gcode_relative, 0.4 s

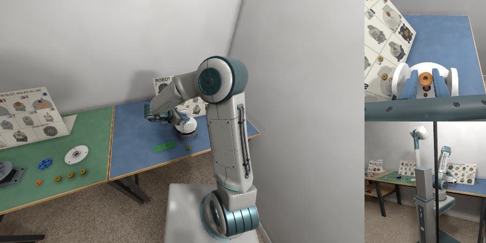R 494 148 136, 42 -70 -58, -85 -52 0, 25. Base. Head 2 48. Camera 2 153 644, 67 2 -74, 4 -100 0

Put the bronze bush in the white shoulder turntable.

G91 G1 X0.1 Y0.2 Z-10.6 A-0.4 B-0.5 C-0.1 S16.7
